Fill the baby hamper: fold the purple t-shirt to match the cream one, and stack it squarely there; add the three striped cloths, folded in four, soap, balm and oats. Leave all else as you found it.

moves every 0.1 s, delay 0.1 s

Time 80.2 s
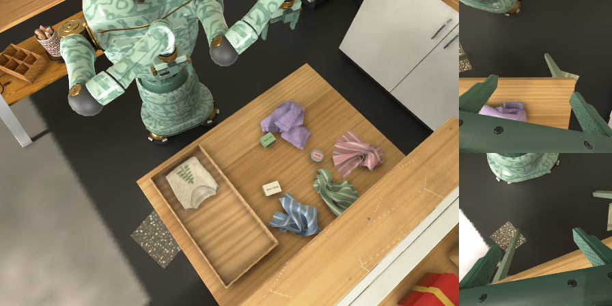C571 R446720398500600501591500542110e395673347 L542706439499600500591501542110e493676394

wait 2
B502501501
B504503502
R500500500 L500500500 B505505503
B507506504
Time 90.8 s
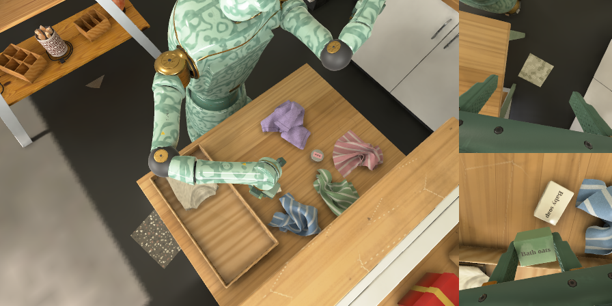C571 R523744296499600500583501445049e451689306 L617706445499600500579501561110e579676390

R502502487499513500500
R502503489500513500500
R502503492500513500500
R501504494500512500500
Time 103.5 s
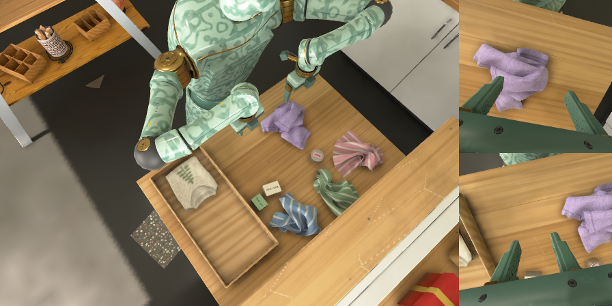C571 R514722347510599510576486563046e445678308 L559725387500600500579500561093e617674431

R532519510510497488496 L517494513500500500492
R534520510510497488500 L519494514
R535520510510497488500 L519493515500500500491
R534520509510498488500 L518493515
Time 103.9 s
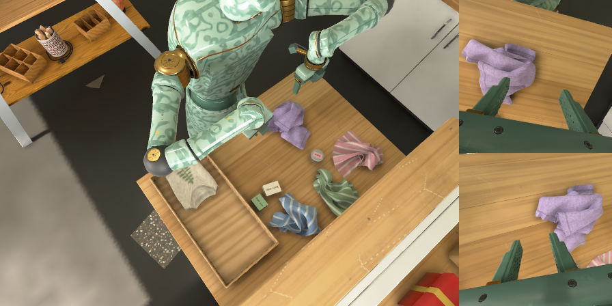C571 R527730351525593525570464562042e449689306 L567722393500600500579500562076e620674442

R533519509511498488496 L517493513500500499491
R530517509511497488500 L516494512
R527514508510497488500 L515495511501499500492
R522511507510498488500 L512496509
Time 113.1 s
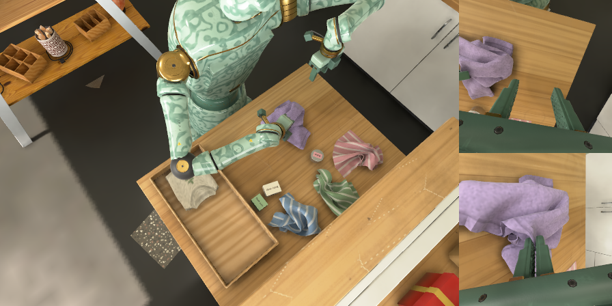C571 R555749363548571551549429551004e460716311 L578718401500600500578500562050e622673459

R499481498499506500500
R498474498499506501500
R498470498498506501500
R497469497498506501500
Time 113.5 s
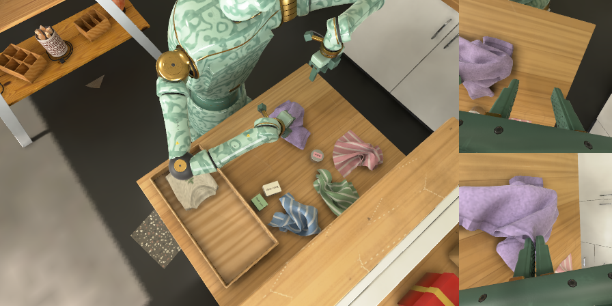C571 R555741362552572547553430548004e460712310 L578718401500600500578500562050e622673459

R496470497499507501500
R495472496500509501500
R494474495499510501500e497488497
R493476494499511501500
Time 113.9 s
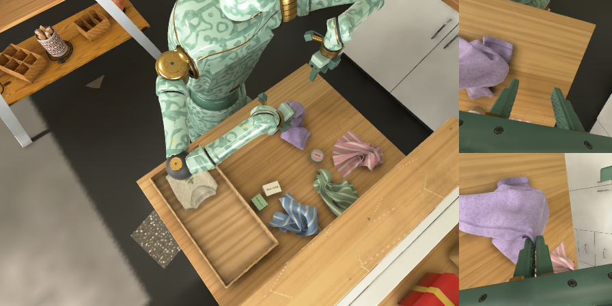C571 R553728361556573539560432542004e459705308 L578718401500600500578500562050e622673459

R491477494500512502500
R489477493500512502500
R487477493499511501500
R486478492499511501500
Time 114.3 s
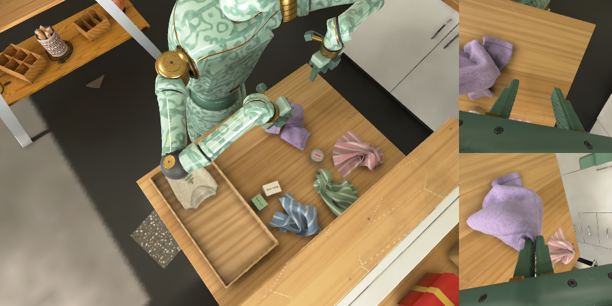C571 R549718357560575528568434531004e457699307 L578718401500600500578500562050e622673459

R486478492499512502500
R487478492500512502500
R487477491500511501500
R486475490499511501500
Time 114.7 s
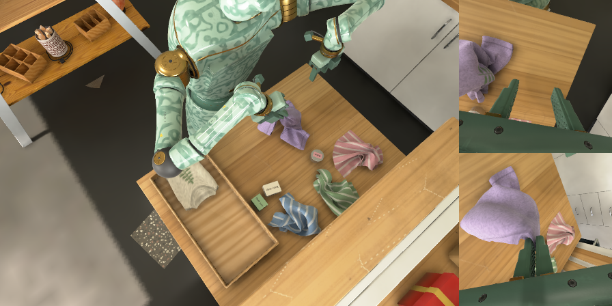C571 R544708354563576517573435520004e453692306 L578718401500600500578500562050e622673459

R485474490499512501500
R485473490500512500500
R485474490500512500500
R486478491500512500500
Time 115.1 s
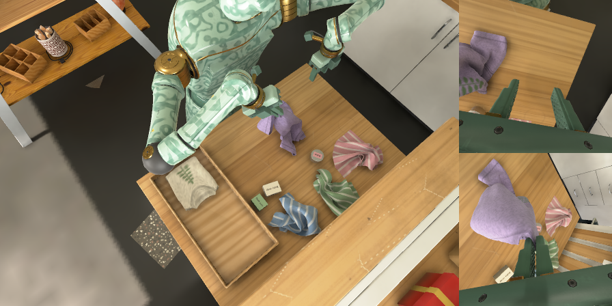C571 R537697349564576506576435507004e448684307 L578718401500600500578500562050e622673459

R489483493500511500500
R494490496
R498496499500502500500
R500499500
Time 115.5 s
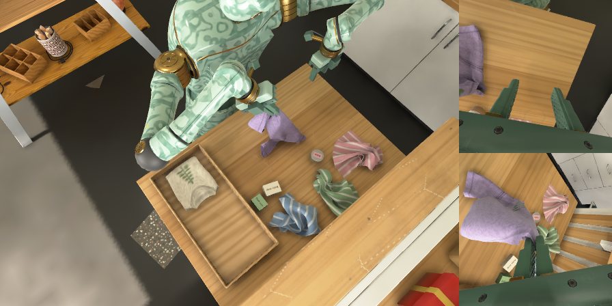C571 R534691347565576498576435498004e445678308 L578718401500600500578500562050e622673459

hold
hold
hold
hold
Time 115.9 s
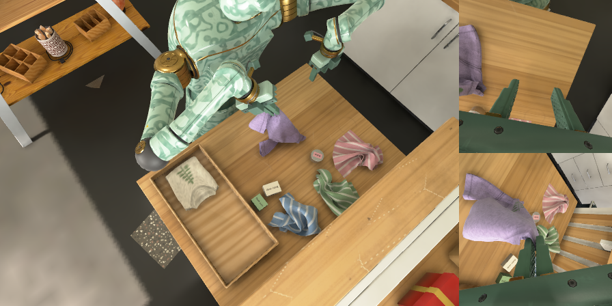C571 R534691347565576498576435498004e445678308 L578718401500600500578500562050e622673459

hold
hold
hold
hold
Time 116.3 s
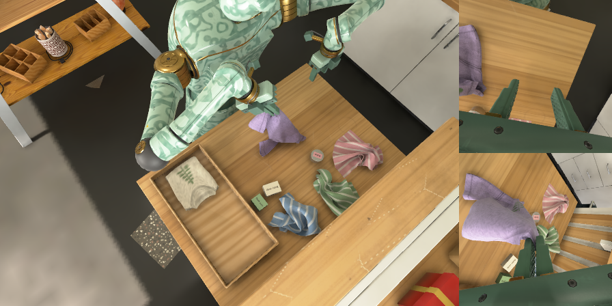C571 R534691347565576498576435498004e445678308 L578718401500600500578500562050e622673459

hold
hold
L497500499496500505500
L495501498492500509500
L494502498491500512500
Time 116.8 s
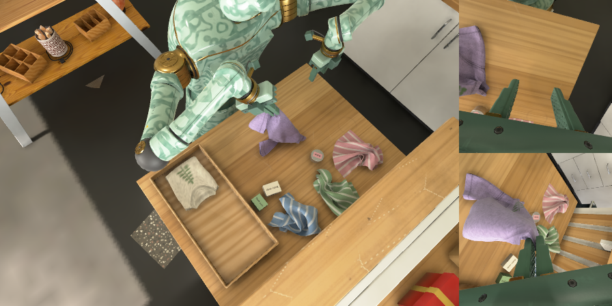C571 R534691346565576498576435498004e445678308 L577718401495600496578506562050e622674460

L492502497491500512500
L491502496490500512500
L491502496490500512497
L492502497491500512500
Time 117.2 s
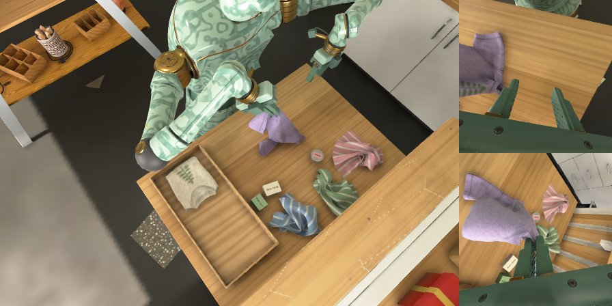C571 R534691346565576498576435498004e445678308 L574719399478596482575528559050e623681469

L491502497491500512500
L491502496490500512500
L491502496490500512500
L491502497490500512500
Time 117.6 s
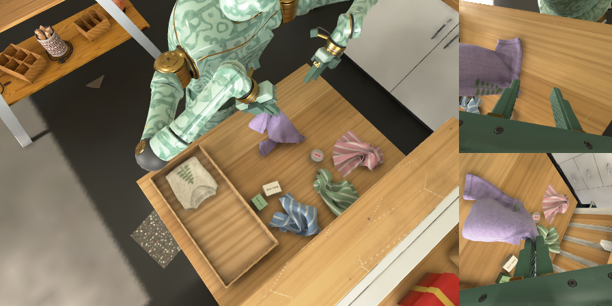C571 R534691347565576498576435498004e445678308 L571720397462587469569549554047e622687478

L491502497491500512500
L491501497491500512500
L491501497490500512500
L492501497490500512500
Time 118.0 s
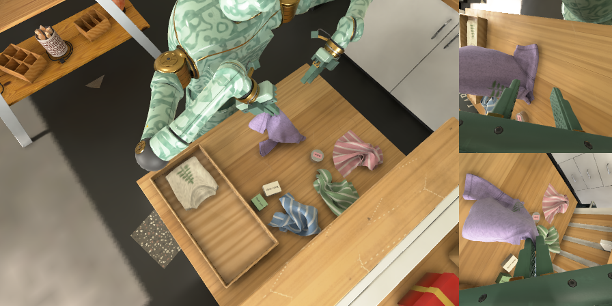C571 R534691346565576498576435498004e445678308 L567722396446572457557569544047e618691488

L493500497491500512500
L494500497491500512500
L494499498490500512497
L495498499490500512500
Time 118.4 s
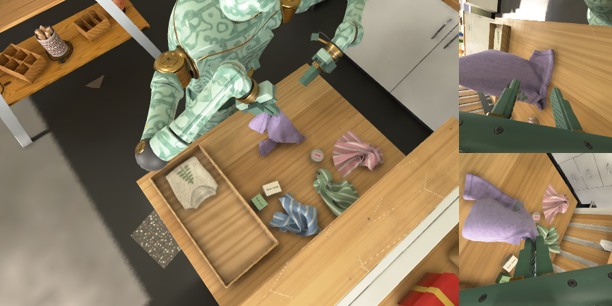C571 R534691346565576498576435498004e445678308 L564722394435557449545582535046e616692492

L496498499491500511500
L498499499495500507500
hold
hold
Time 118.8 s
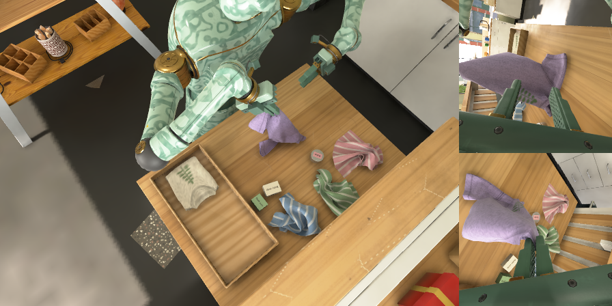C571 R534691347565576498576435498004e445678308 L563721394429543444534590526044e615693496

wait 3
R499497501 L499497501
R499492501e498492503 L499492501499500500500e498494502
R499485502e495484505 L499485501e497489502
R498479502e493478508 L498480502e497485502
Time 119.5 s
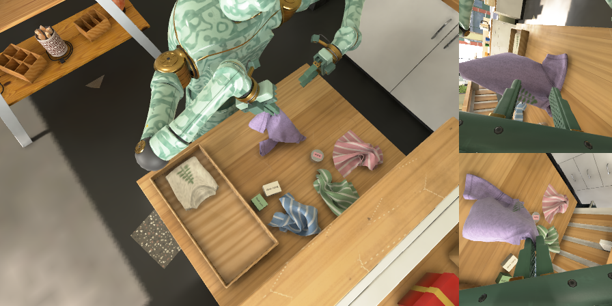C571 R534690346565576498576435498004e445677308 L563720394429543444534590526044e614692496

R498475501e493475508 L499476501e497483501
R499471501500501499500e495473508 L500472500e497483501
R500474501e496476507 L500474501500500499500e497485501
R500479501e496479507 L499479501e497486501
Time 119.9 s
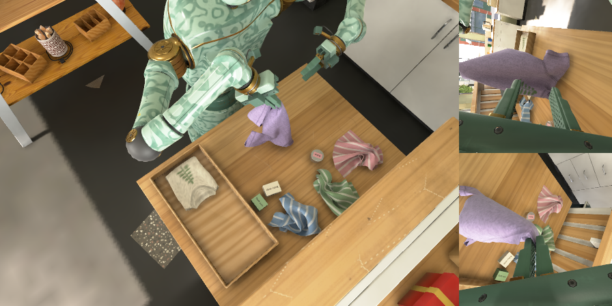C571 R533678347565576497576435498004e442664312 L563708394429542444534591525044e613684497

R499478500e495478507 L499479500e497485501
R499478500e495478507 L500480500e497485500
R500479500e496479507 L500480500e497485501
R500478501e496478507 L500478500e497484500
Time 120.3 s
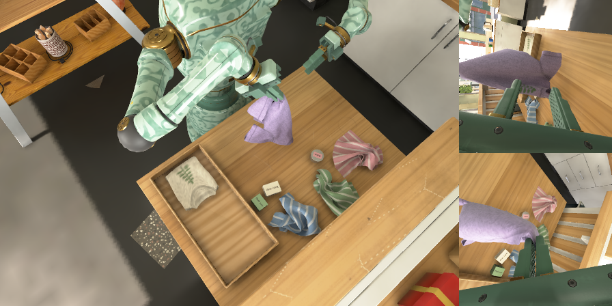C571 R533670347565576497576435498004e440657314 L563700394429543444534590526044e612679497

R499479501e496478507 L500479500e497485500
R499481500e496480506 L499480501e497486500
R500481499e497481506 L500481500e497487500
R500480500e498480506 L500480500e497487500
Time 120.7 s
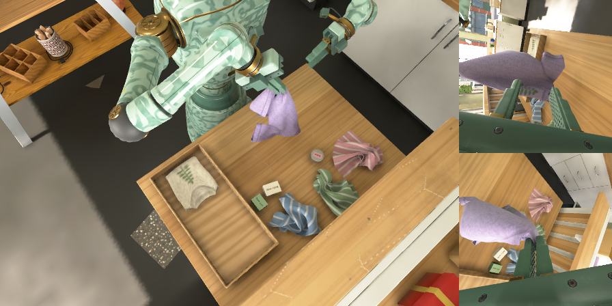C571 R533661347565576497576435498004e438648317 L563691394429543444534590525044e610673497

R500481500500500500500e498480506 L500481500e497488500
R500482500e498481505 L500482500e497489499
R500483500e498482505 L500484500e496490499
R500484500e497482505 L500485500e496489499
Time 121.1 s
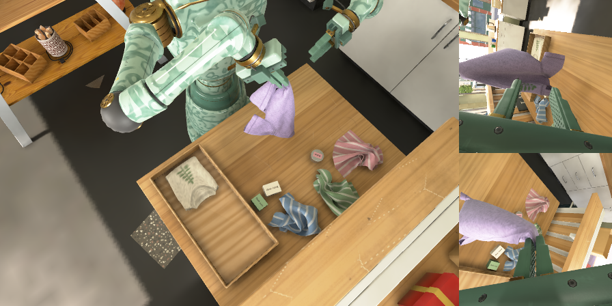C571 R533653347565576497576435498004e437639319 L563683394429543444534590526044e609667497

R500488500500500500500e497485504 L500489500501500500500e496491499
R501495499e498492502 L499494500e497499498
hold
L500500499
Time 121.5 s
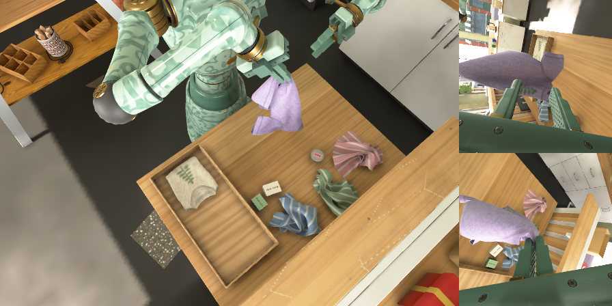C571 R534649347565576497576435498004e436634321 L563679394429543444534590526044e607665496

hold
hold
hold
hold
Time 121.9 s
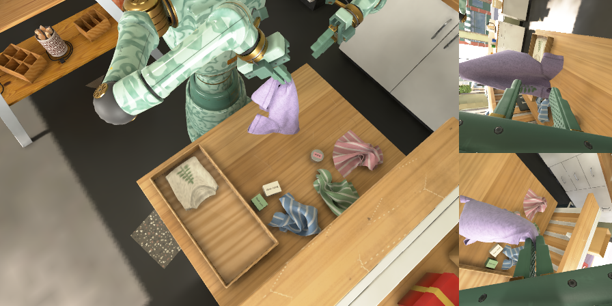C571 R534649346565576497576435498004e436633321 L563679394429543444534590526044e608665496

hold
L500499501
hold
hold
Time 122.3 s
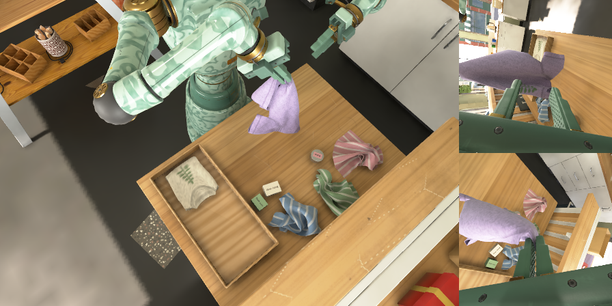C571 R534649346565576497576435498004e436633321 L563679394429543444534590526044e608665496

hold
hold
hold
hold
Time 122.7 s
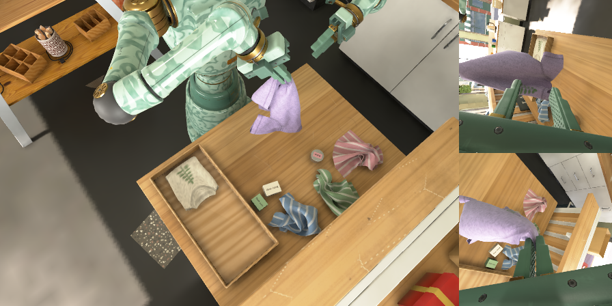C571 R534649346565576497576435498004e436633321 L563679394429543444534590526044e608665496

hold
hold
hold
hold
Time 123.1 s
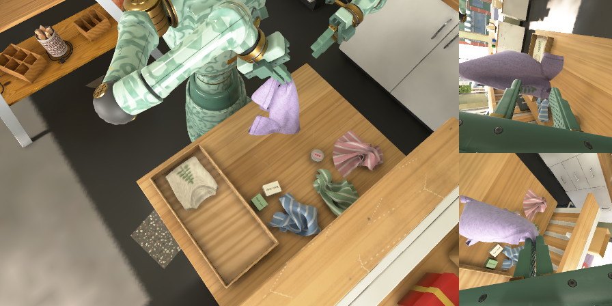C571 R534649346565576497576435498004e436633321 L563679394429543444534590526044e608665496

hold
hold
hold
hold
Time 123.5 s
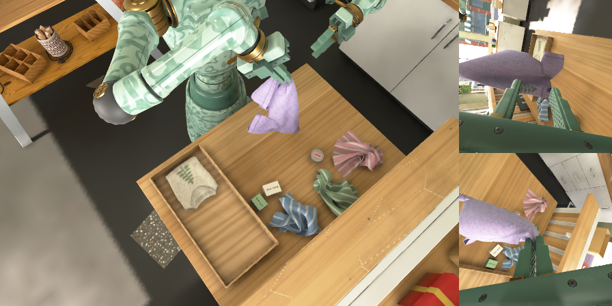C571 R534649346565576497576435498004e436633321 L563679394429543444534590526044e608665496

hold
hold
hold
hold
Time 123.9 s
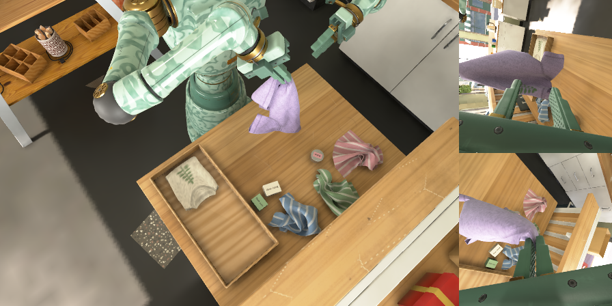C571 R534649346565576497576435498004e436633321 L563679394429543444534590526044e608665496

hold
hold
hold
hold
R499499499501507501500
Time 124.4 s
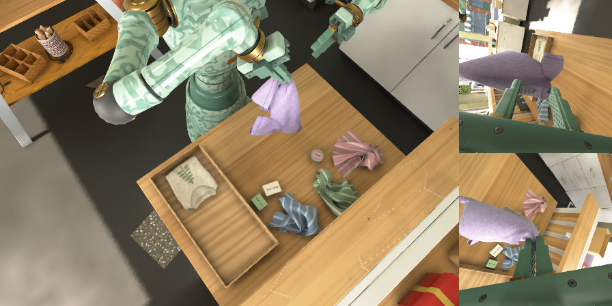C571 R534649346565576497576435498004e436633321 L563679394429543444534590526044e608665496

R499500498502514502500
R500500497502516503500
R500500497502516503500
R500499496502516502500
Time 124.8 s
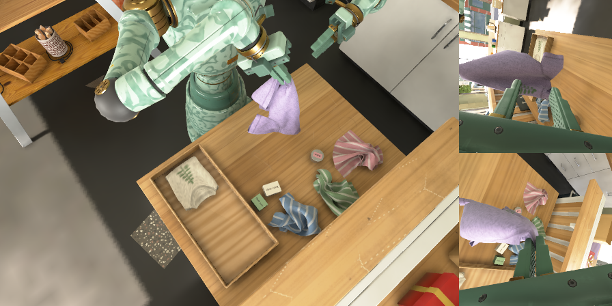C571 R534649346562578489576437484004e439631321 L563679394429543444534590526044e608665496

R499499496502517502500
R499500497502517503500
R499500497501516503500
R500500497501516502500
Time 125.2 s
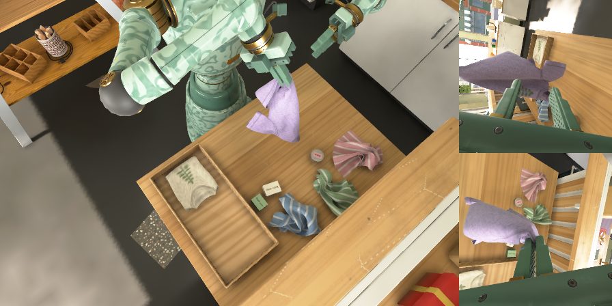C571 R534649344554581477572441464004e443626323 L563679394429543444534590526044e608665496

R500499496502516502500
R499499496502516502500
R499499497502516502500
R499500497502517503500
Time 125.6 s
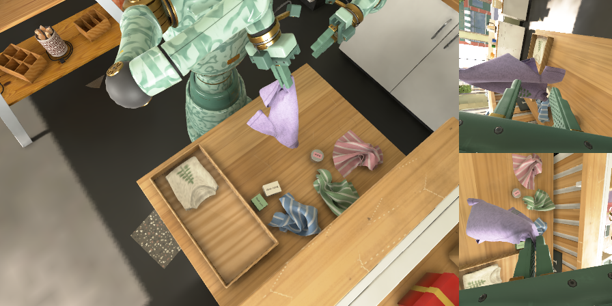C571 R534649342545583468564445446004e448621325 L563679394429543444534590526044e608665496

R500500497502517503500
R500500497501516502500
R499499497501516502500
R498499498502516502500
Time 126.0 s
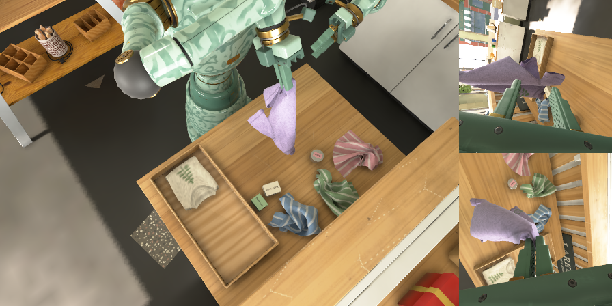C571 R534649341533586460550449431004e454616327 L563679394429543444534590526044e608665496

R498500498502516503500
R499500498502516503500
R499499498502517502500
R499499499502517501500
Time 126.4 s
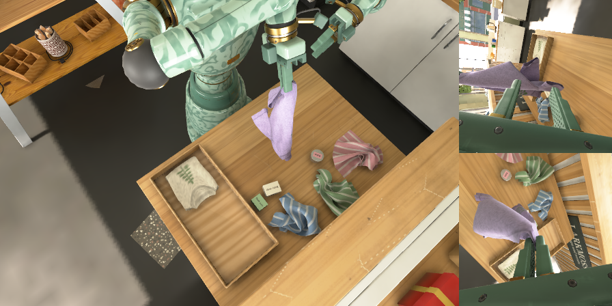C571 R533649340519588457534452419004e459612330 L563679394429543444534590526044e608665496

R499500499502516500500
R499500499502516499500
R499500499503516499500
R499499499503516499500
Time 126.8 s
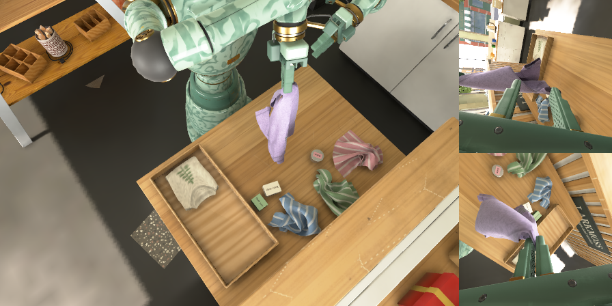C571 R533650339508590456513455411004e463610333 L563679394429543444534590526044e608665496

R499499499503516499500
R499500500503516499500e508502502
R499500500502516499500
R500500499502516499500
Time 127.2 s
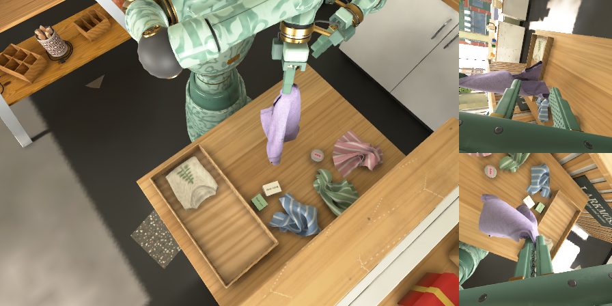C571 R533650339498592460488460409004e467610335 L563679394429543444534590526044e608665496

R500500500503516499500e506494506
R499500500503516499500
R499499500503516499500
R499499500503516499500
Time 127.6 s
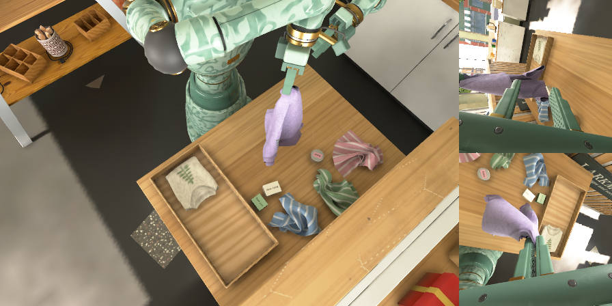C571 R533650338491593464469463412004e469608336 L563679394429543444534590526044e608665496

R500500500503517499500
R500500501503517499500
R499500501503516499500e503496504
R499500501502516499500
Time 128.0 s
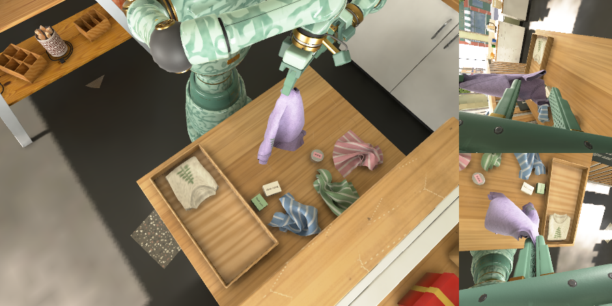C571 R533650338484595472447468421004e471609337 L563679394429543444534590526044e608665496

R500499501502516499500
R500499501503516499500
R499500500503516499500
R499500500502516499500
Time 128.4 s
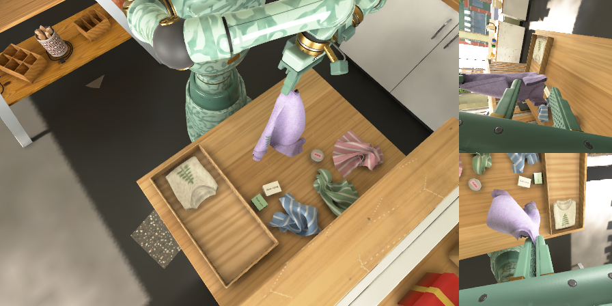C571 R533650338479596481428472437004e473609338 L563679394429543444534590526044e608665496

R500499501501517499500
R500499501500517499500
R500500501500517498500
R500500501500517498500
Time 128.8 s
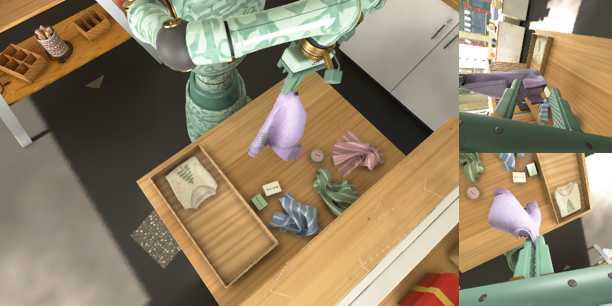C571 R533650339477596487415474454004e474609338 L563679394429543444534590526044e608665496

R500499500500517498500e500498501
R500499501500516499500
R500499501500516498500
R500500501500517498500
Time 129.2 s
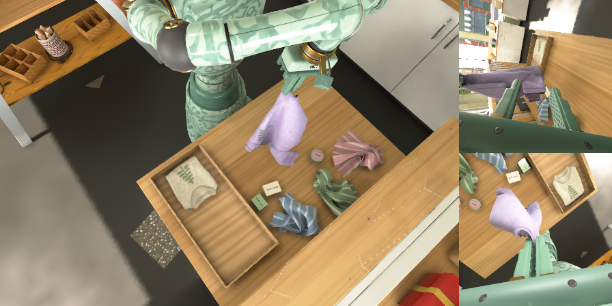C571 R533650339477597493406476476004e474610338 L563679394429543444534590526044e608665496

R500500500500517498500
R500500501500517499500
R500499502500517499500e499501499
R501499501500517498500
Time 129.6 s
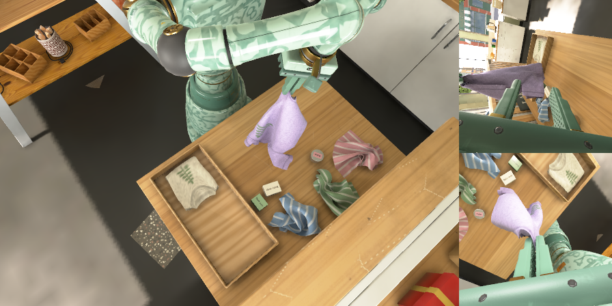C571 R533650339478598499402478500004e474612337 L563679394429543444534590526044e608665496

R501499500500517498500e497501498
R500500500501517498500
R500499501500517498500
R500500502500516499500
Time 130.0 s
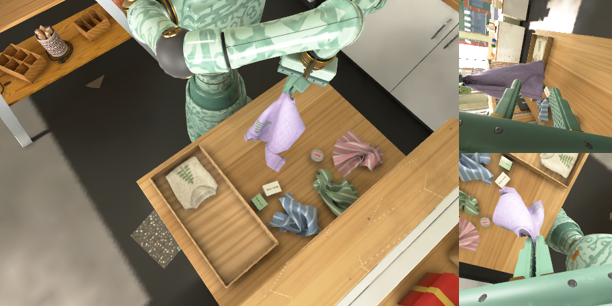C571 R534650339481598504405481525004e473612336 L563679394429543444534590526044e608665496

R500500501500515499500
R500499500500510499500
R500499500
hold
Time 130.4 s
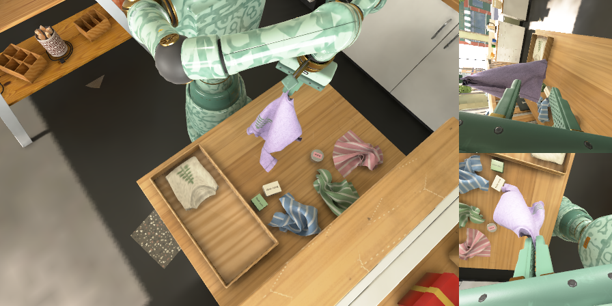C571 R534650339484598508412482544004e472615334 L563679394429543444534590526044e608665496

hold
hold
hold
hold
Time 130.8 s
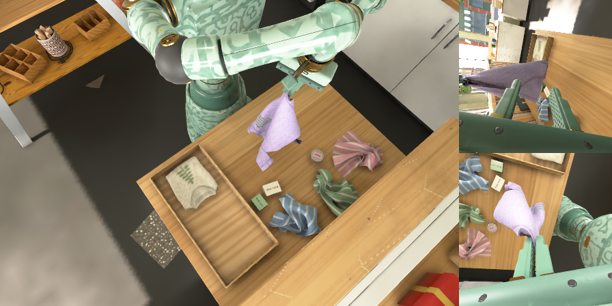C571 R534650339484598508412482544004e472615334 L563679394429543444534590526044e608665496

hold
hold
hold
hold
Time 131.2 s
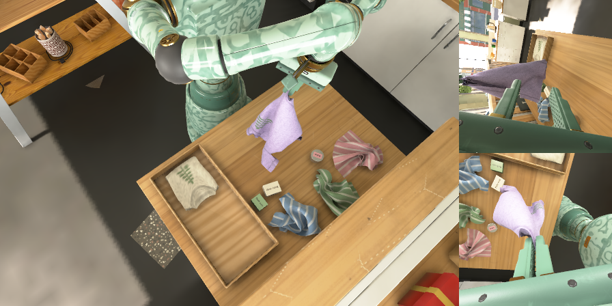C571 R534650339484598508412482544004e472615334 L563679394429543444534590526044e608665496

hold
hold
hold
hold
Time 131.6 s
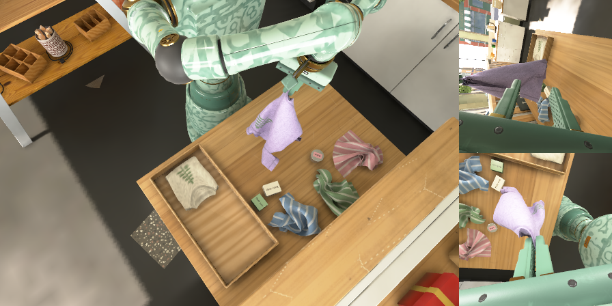C571 R534650339484598508412482544004e472615334 L563679394429543444534590526044e608665496

hold
hold
hold
hold
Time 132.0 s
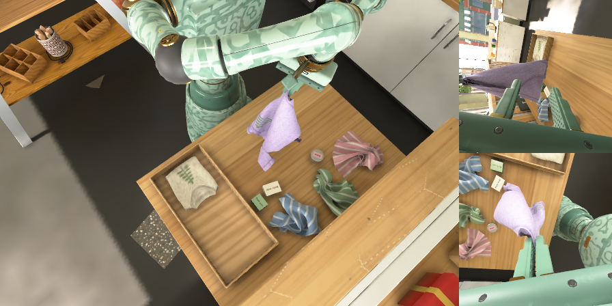C571 R534650339484598508412482544004e472615334 L563679394429543444534590526044e608665496

hold
L498499497503497506500
L497498494506493511500
L496498493507491513500
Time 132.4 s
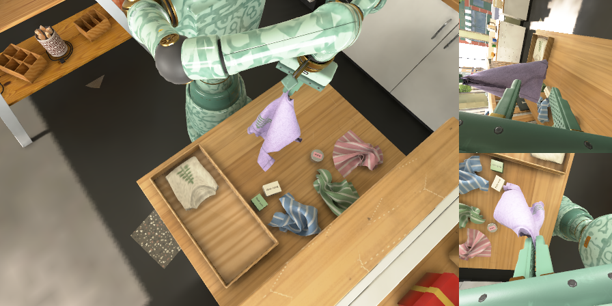C571 R534650339484598508412482544004e472615334 L563679393429542444531591528044e607665496

L496498492507491513500
L496498490507492513500
L495498489507492513497
L494498488507492513497
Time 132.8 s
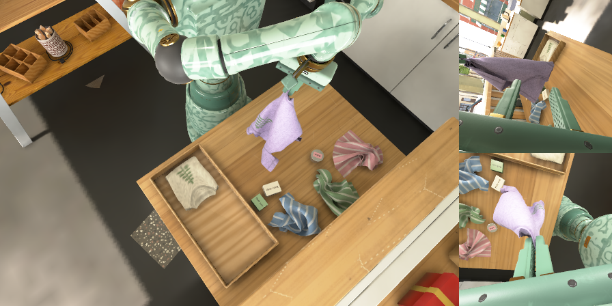C571 R534650339484598508412482544004e472615334 L561678389429534439508591541044e607668495

L494498488507491513500
L495498487508491513500
L494498486508492513500
L495498485507492512500
